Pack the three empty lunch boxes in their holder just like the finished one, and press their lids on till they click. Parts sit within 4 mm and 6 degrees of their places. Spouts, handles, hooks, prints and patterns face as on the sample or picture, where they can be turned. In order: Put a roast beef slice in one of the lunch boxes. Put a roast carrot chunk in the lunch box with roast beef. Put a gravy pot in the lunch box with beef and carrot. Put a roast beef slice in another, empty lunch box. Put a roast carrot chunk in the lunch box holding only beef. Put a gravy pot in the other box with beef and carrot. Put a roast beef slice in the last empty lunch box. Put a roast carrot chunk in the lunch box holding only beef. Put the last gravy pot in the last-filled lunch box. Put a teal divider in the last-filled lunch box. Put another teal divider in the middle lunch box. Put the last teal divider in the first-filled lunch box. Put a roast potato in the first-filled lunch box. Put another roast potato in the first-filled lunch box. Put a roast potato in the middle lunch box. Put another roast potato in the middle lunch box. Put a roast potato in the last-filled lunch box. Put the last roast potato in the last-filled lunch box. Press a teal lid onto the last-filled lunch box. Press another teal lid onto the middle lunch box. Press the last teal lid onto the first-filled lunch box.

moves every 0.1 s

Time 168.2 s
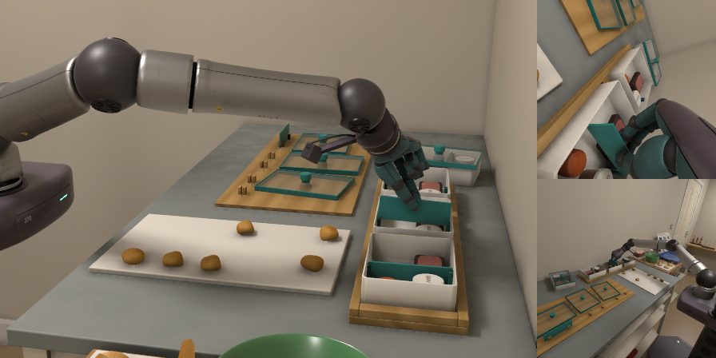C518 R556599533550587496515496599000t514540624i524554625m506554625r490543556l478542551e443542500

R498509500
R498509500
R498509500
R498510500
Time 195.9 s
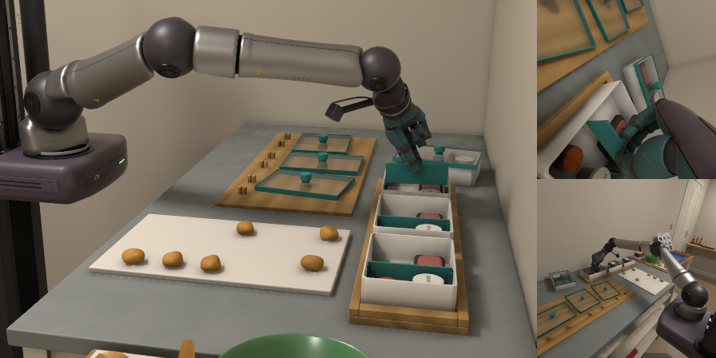C518 R567598580544589489512507599000t515540624i523555625m506553625r490543556l478542551e456539560

hold
hold
R499499500499500502500
R499499500498499503500
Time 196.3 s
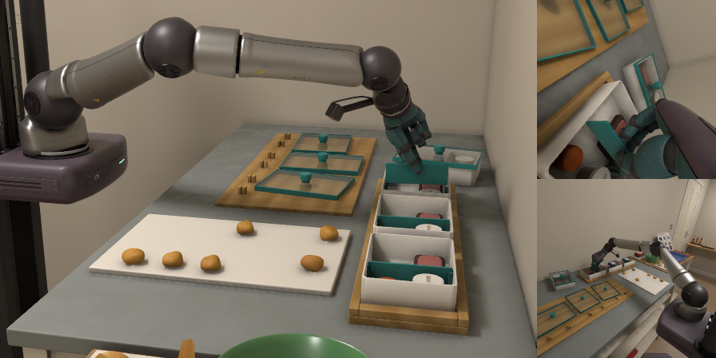C518 R567598580544589488512507599000t515540624i523555625m506553625r490543556l478542551e457539560

hold
hold
hold
hold
R499500499
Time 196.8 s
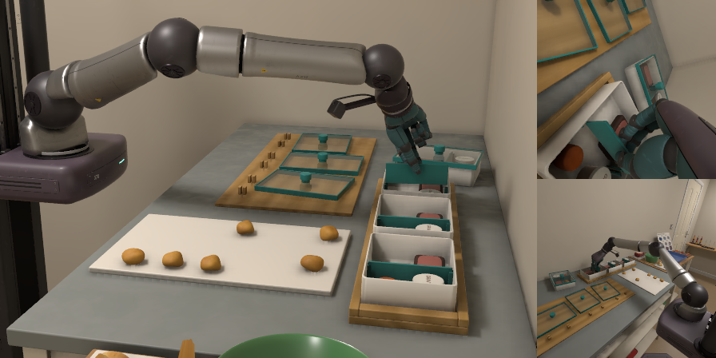C518 R567598580542590487511508599000t515540624i523555625m506553625r490543556l478542551e458540561

hold
R499500498
R499501499
R499502499
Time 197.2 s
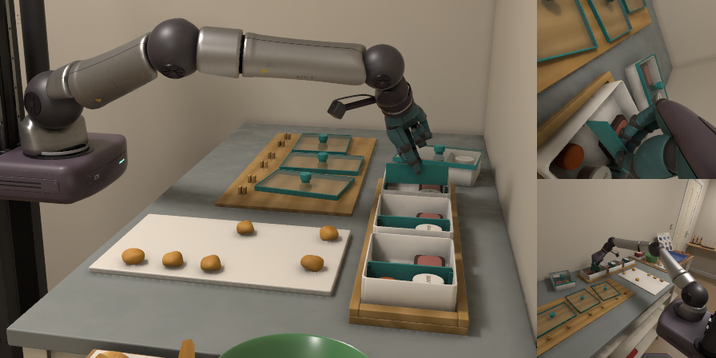C518 R567598580542590488511508599000t514540624i523555625m506553625r490543556l478542551e458540561

R499503499
R499504499
R499505500
R499504500
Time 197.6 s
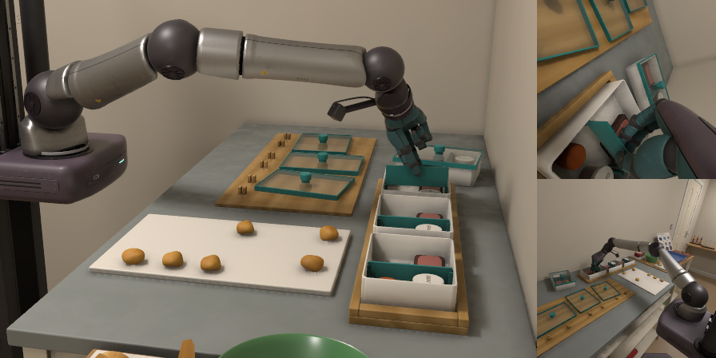C518 R567599580542590488511508599000t514540624i523555625m506553625r490543556l478542551e458540561

R499503500
hold
hold
hold
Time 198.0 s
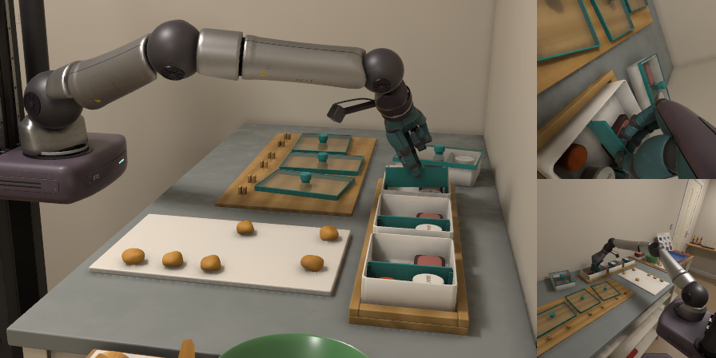C518 R567599580542590487511508599000t515540624i523555625m506552625r490543556l478542551e458541561

R499499500
R499497500499500500500
R499497500497501500500
R499497500496502501500
R499497500496502501500
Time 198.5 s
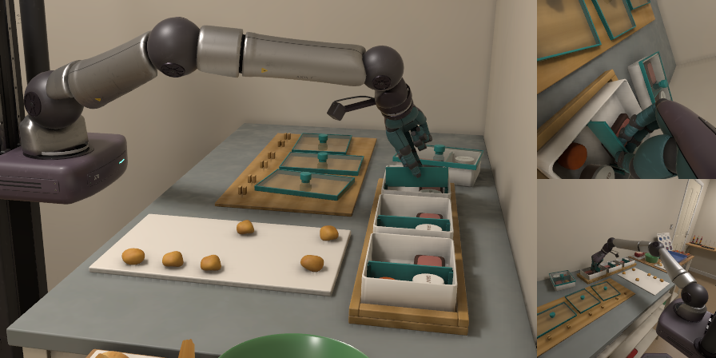C518 R567599580541590484513511599000t515540624i523555625m506553625r490543556l478542551e458539562

R499498500
R499499500
R499501500500500501500
R499502500500500502500
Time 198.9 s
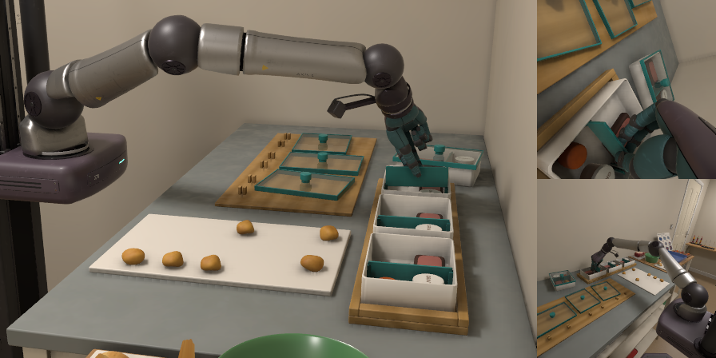C518 R567599580541590483513513598000t515540624i523555625m506552625r490543556l478542551e458539563

R499503500500500503500
R499503500
hold
R499502500
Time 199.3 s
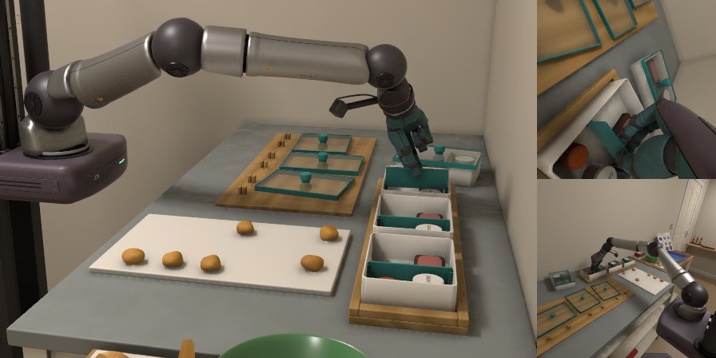C518 R567600580539591483513513598000t514540624i523555625m506552625r490543556l478542551e459540564

hold
hold
hold
R498501500
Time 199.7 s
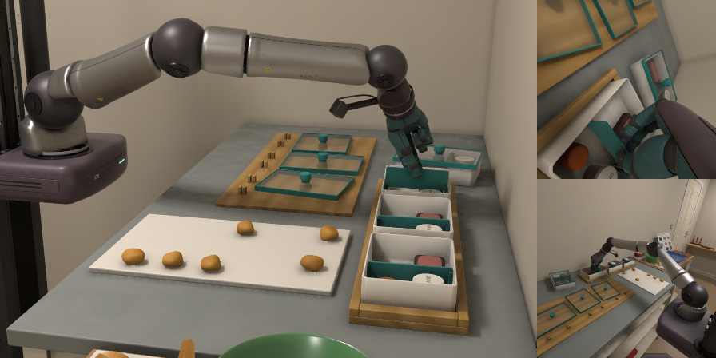C518 R567600580539591483513513598000t514540624i523555625m506552625r490543556l478542551e460540564

R499503500498500500500
R499505500
R499506501498500500500
R499507500
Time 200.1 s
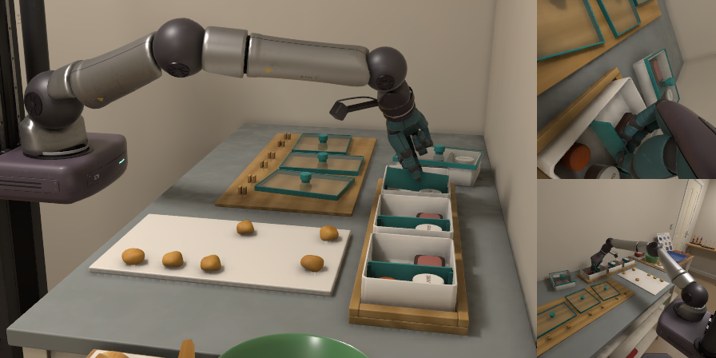C518 R568601580538590481513515598000t514540624i523555625m506553625r490543556l478542551e460540564

R498507500499500500500
R498508500
R498507500
R499508500
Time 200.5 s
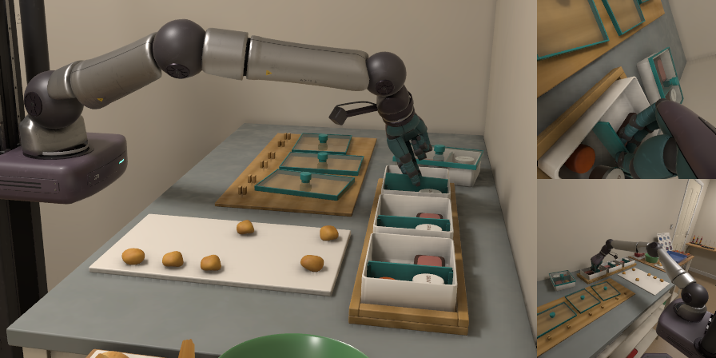C518 R567604580538590480513516598000t514540624i523555625m506552625r490543556l478542551e460540564

R499508499
R499508499
R499507499
R499507500
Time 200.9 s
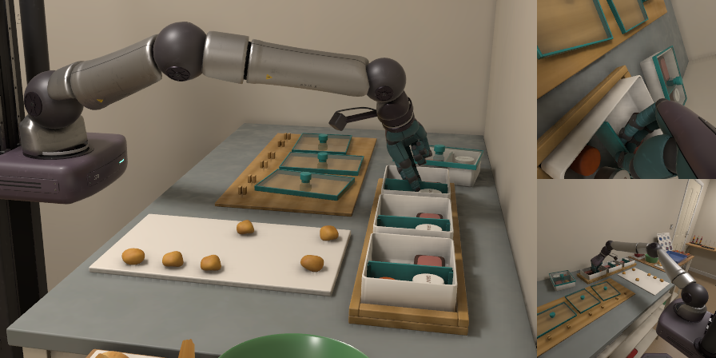C518 R567606580538590480513516598000t514540624i523555625m506552625r490543556l478542551e460541564

R499507500
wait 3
Rt500506498i500497499m500497498
R499500500t501500500i500499500m500499500
Rt500498500i500502500m500502500
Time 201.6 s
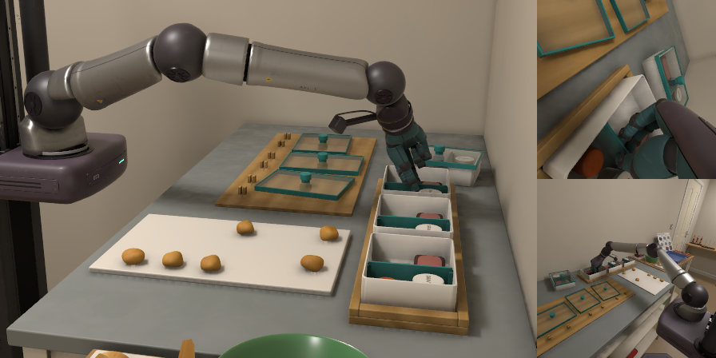C518 R567608580538590480513516598000t514539625i523555625m506552624r490543556l478542551e460542564

Rt500496500i500505500m500505500
R499499499t500495500i500507500m500508500r500499502l500499501
R499496499r500496503l501497503
R499490500i500501501r500499505l500499504
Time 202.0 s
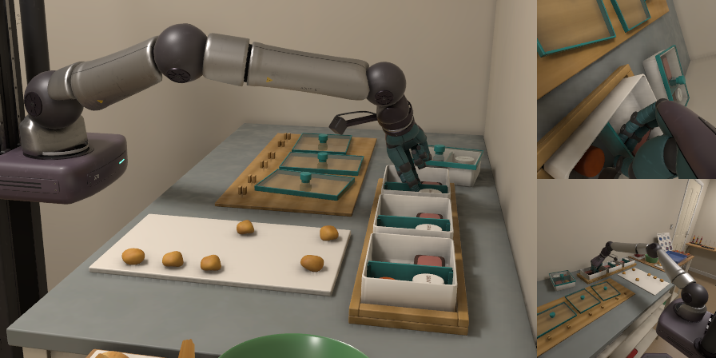C518 R567608580538590480513516598012t514534625i523561625m506560625r490542557l478541552e460542564

R499483500r500499504l501498504
R499476501r500502505l501499506
R499472500r500499505
R499475500r500499504l500500503
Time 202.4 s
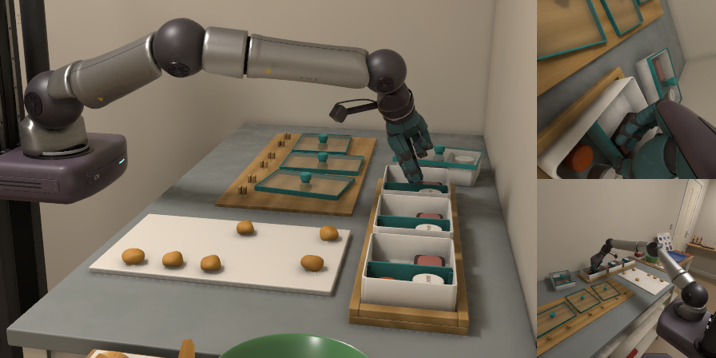C518 R568602580538590480513516598013t515533625i523560626m506561625r490541563l479539557e460539565

R498481500
R499488500r500500501
hold
hold
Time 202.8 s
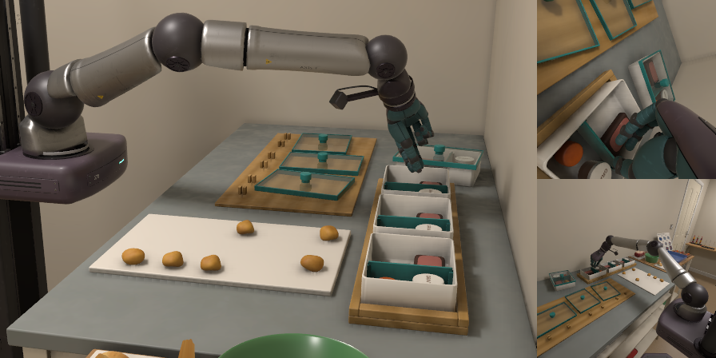C518 R567596580538590480513516598013t515533625i523560626m506561625r490540566l479539559e460538565

hold
hold
Rt500499500i500503500m500499500
Rt500490502i500514503m499494496
Rt500474502i498530502m499482476
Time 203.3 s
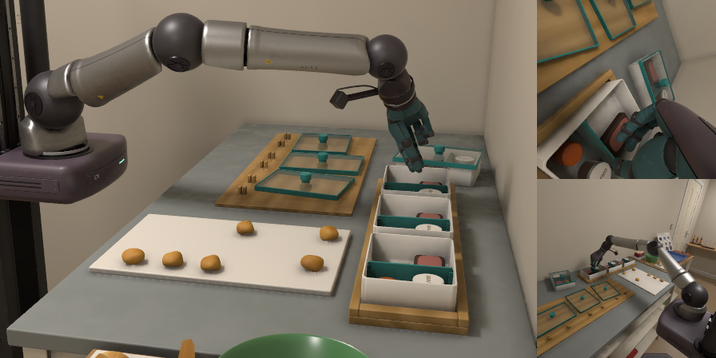C518 R568596580538590480513516598020t514527626i523569628m506557622r490540566l479539559e460538566

Rt500462499i496537498m500483460
Rt501465496i493531495m501491459
Ri494518496m501499477
Ri496507498m500500491
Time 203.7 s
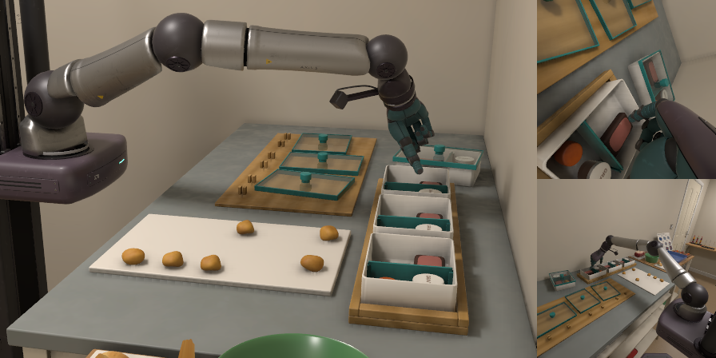C518 R568596580538590480513516598070t515490623i516606624m506543578r490540566l479539559e460538566

Rm500501495
Rt500499500
hold
R498499499500501500500t500508502i500496502
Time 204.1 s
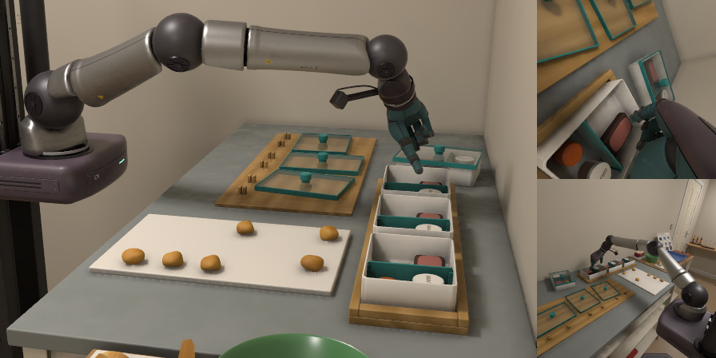C518 R568596580538590480513516598072t515488623i516605624m506544574r490540566l479539559e460538566

R493499495501503502500t500517502i500489502
R486499489501507504500i500489501
R476499480503512506500t500511500i500487500
R467498473505516509500t500509500i500489500
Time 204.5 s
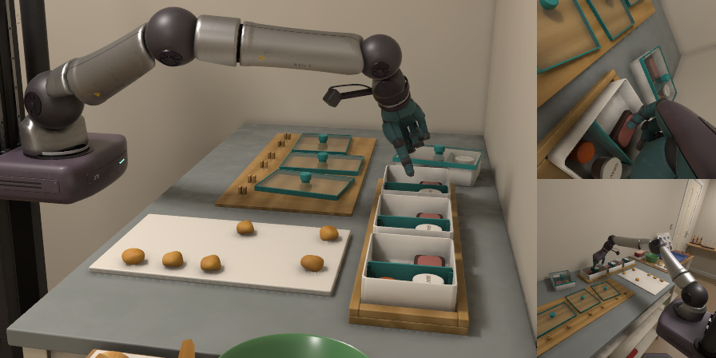C518 R562596576532592479521515597047t515505625i516590625m506544574r490540566l479539559e457535563

R461498468506519510500t500510500i500488500
R458499465507520511500t500511500i500488500
R457499464508520511500t500509500i500489500
R457499463509520511500t500507500i500495500e469487478
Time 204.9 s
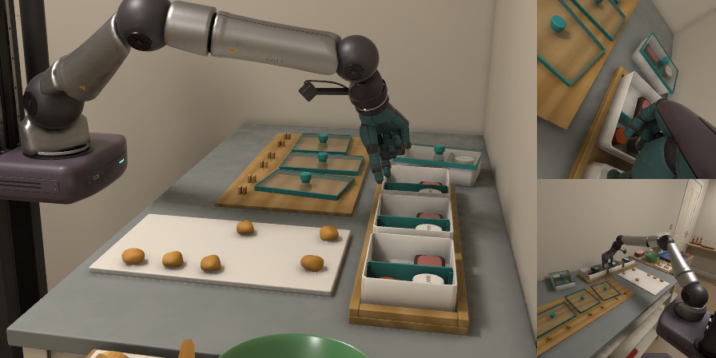C518 R548596564516597482541510591028t515517625i516576626m506544574r490540566l479539559e447528556

R457499463509520510500t500501500i500496500e469489479
R457499463510520510500t500502500
R457499463510520509500t500503499i500494499
R456499463511521509500t500502500i500499500
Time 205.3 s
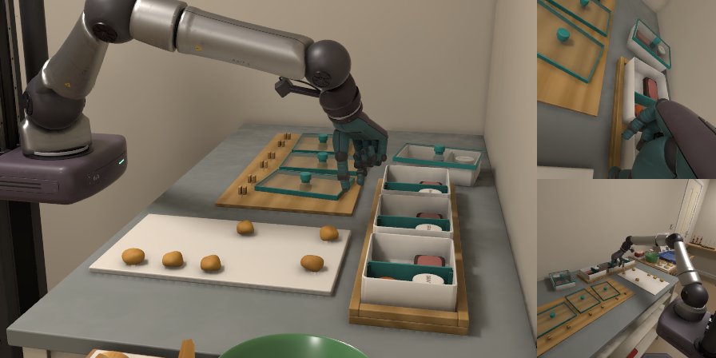C518 R533596552502600491560506580022t515520625i516571625m506544574r490540566l479539559e435524549

R455499463511521508500i499501500
R455500462512520508500
R455500461512520507500
R455500461513520506500
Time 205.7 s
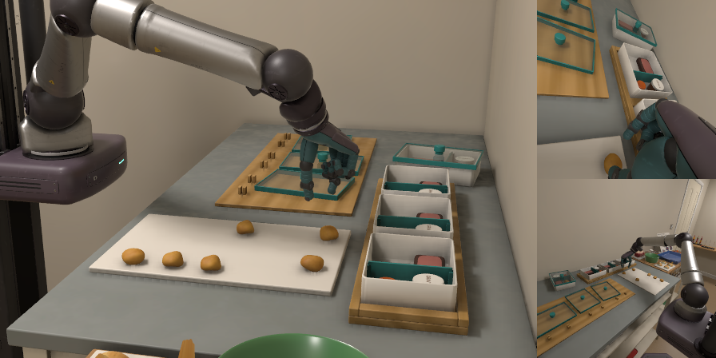C518 R518596540493600506577502564023t515520625i515573625m506544574r490540566l479539559e424521544

R454500461513520505500
R453499461513520504500
R453500461514520504500
R453500461514520503500
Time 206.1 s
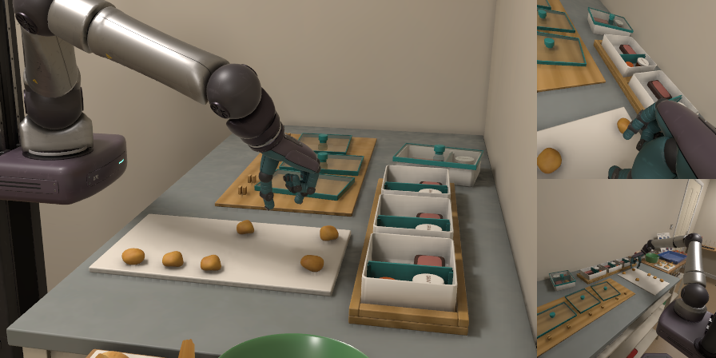C518 R502596527491597523590497544023t515520625i515573625m506544574r490540566l479539559e411520540

R452500461514520502500
R452500461514519501500
R452501461514519501500
R453503462514518500500
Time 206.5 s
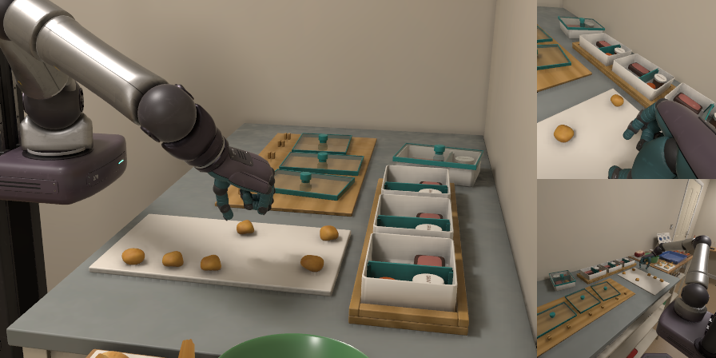C518 R487597515497592540597493521023t515520625i515573625m506544574r490540566l479539559e398521536

R459509467512516500500
R466515474510513499500
R478519484507509499500
R487520491
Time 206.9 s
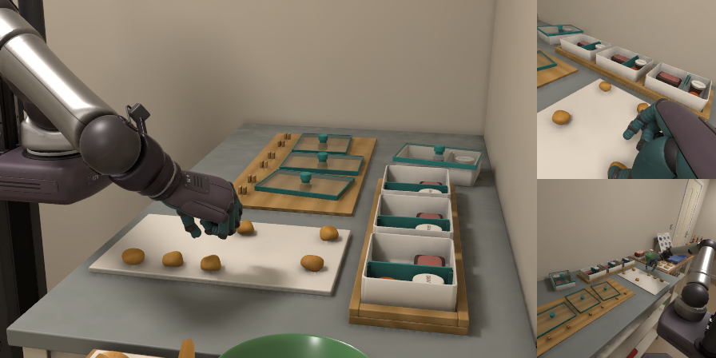C518 R476601506505586550599491506023t515520625i515573625m506544574r490540566l479539559e390526533

R494514497
hold
R499502501
hold
hold
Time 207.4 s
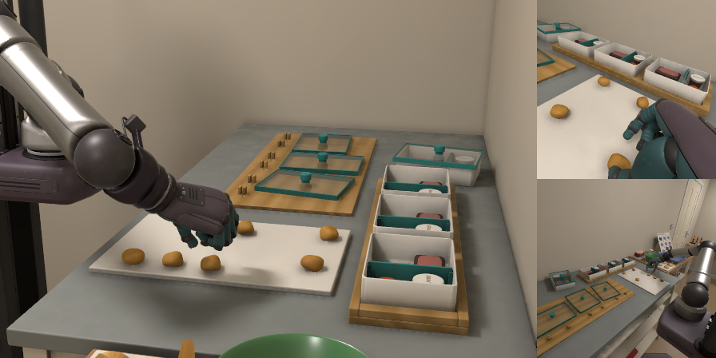C518 R476604506505586551599491505023t515520625i515573625m506544574r490540566l479539559e389528532

hold
hold
hold
R500499502
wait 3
R500505502500499500500
R500512502
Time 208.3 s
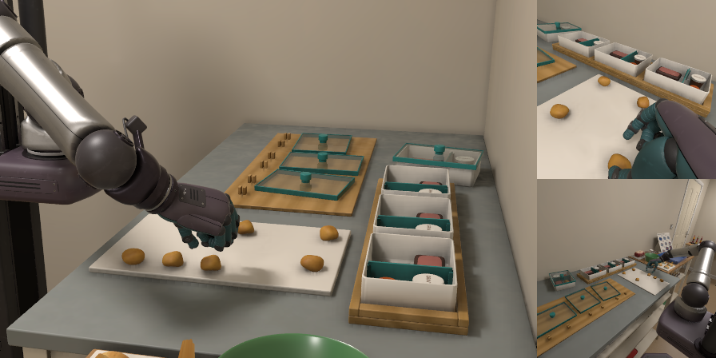C518 R476605506505586551599491506023t515520625i515573625m506544574r490540566l479539559e389528532

R500518502499498501500
R500519501t500507499i500495500
R500516501
R499513501500500500500i500495500
